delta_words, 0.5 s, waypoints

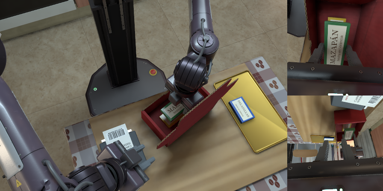R 0 622 113, 51 74 43, -63 -1 77, 30. L 114 736 298, 0 100 0, 63 0 -78, 52. Base. Camera 840, 0 91 41, 100 0 0

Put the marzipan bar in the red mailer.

R right 1 tipaway 0 L down 50 tipaway 0 close 1 B500500500
